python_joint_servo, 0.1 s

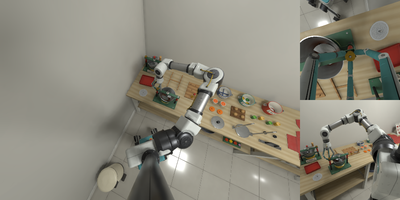R joints -55 130 42 97 -71 68 -147, 518 -272 990, 0 0 -100, 100 2 0, 26, tips 0 -20 199, 19 9 199, -15 10 199. Torso joints 390. Camera 49 -30 1891, 38 -12 -92, -32 -95 0
arm.servo_j([-0.959, 2.270, 0.736, 1.696, -1.235, 1.191, -2.562])
arm.gripper.move(0.026)
arm.move_thumb(0.000, -0.020, 0.199)
arm.move_index(0.019, 0.009, 0.199)
arm.move_middle(-0.015, 0.010, 0.199)
torso.move(0.390)

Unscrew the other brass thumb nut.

arm.servo_j([-0.923, 2.299, 0.673, 1.696, -1.194, 1.156, -1.941])
arm.gripper.move(0.028)
arm.move_thumb(0.000, -0.021, 0.199)
arm.move_index(0.021, 0.010, 0.199)
arm.move_middle(-0.016, 0.011, 0.199)
